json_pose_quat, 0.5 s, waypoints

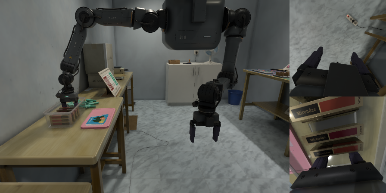R 42 -746 25, 0 0 -100, -1 -100 0, 62. L 390 -38 14, 0 0 -100, 0 -100 0, 94. Base. Camera 1020 -326 408, -96 4 -29, 5 100 -1
{"right": {"position": [0.042, -0.746, 0.025], "rotation": [0.000, 1.000, -0.007, -0.001], "gripper": 0.062}, "left": {"position": [0.390, -0.038, 0.014], "rotation": [0.000, 1.000, 0.000, 0.000], "gripper": 0.094}, "base": [0.000, 0.000, 0.000]}

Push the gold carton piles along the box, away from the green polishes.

{"right": {"position": [0.079, -0.746, 0.025], "rotation": [0.001, 1.000, -0.007, -0.001]}}
